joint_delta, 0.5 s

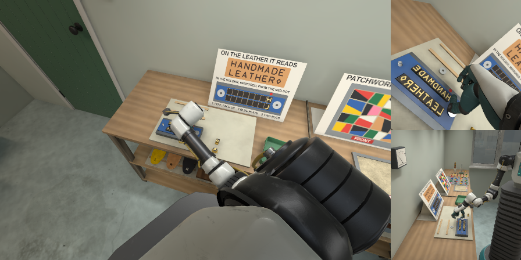R joints 7 9 92 -18 -72 47, 462 -358 66, 0 0 -100, 71 -70 0, 23, tips 16 21 106, 16 73 108, 6 44 74, -10 40 66, -21 39 60. Torso joints 447. Base. Head -38 55. Camera 48 -49 739, 45 -36 -82, -62 -78 0

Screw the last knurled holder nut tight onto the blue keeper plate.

R524559479672572287501t500500500i500500500m500500499r500500500l500500500 B500500500
